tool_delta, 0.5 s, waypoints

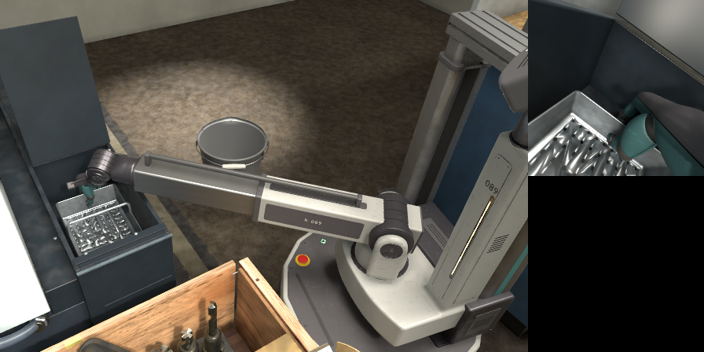R -477 1064 1045, -7 99 -12, -60 6 80, 0, tips 15 40 121, 21 52 120, 5 53 122, -12 51 119, -27 63 107. Camera 1455, 4 66 75, 100 -6 0

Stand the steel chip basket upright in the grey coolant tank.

R499500502499500500504t500496499i500505501m500505500r500505500l500504500
